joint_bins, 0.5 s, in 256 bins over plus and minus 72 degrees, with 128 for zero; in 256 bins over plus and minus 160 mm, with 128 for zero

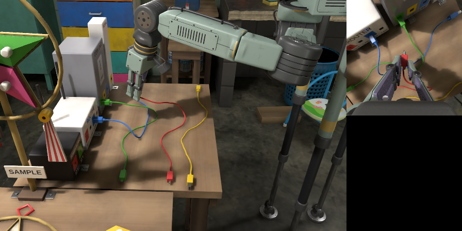R joints -78 99 80 104 -102 -82 2, 722 174 913, 23 -13 -96, -49 -87 0, 14. Torso joints 614. Base. Camera 579 1016 1387, 3 -83 -55, -100 -4 0

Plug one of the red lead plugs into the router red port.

134 128 139 102 138 133 109 0 127 128 128 128
